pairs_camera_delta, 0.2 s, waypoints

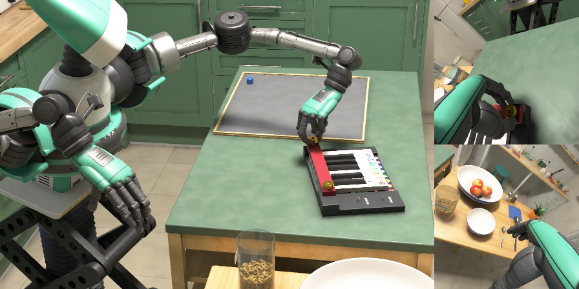R -176 122 1298, 5 89 46, 89 17 -42, 96, tips 15 -12 123, 21 106 124, 4 106 125, -13 107 122, -28 104 102. L 247 -18 1861, 5 89 46, 83 -29 48, 19, tips 14 -29 124, 25 -63 125, 7 -63 125, -10 -43 56, -22 -41 51. Base. Camera 915, -4 -89 -46

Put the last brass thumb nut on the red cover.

R: position x=+0 y=+0 z=+0 thumb thumb_x=+0 thumb_y=+0 thumb_z=+0 | L: position x=+0 y=-1 z=+1 rotation rx=-0.5 ry=-9.3 rz=-4.8 grip=+2 thumb thumb_x=+0 thumb_y=+2 thumb_z=+0 index index_x=+0 index_y=-2 index_z=+0 middle middle_x=+0 middle_y=-2 middle_z=+0 ring ring_x=-1 ring_y=+0 ring_z=+0 little little_x=+1 little_y=+1 little_z=+1 | base forward=+0 left=+0 turn_left=+0.0
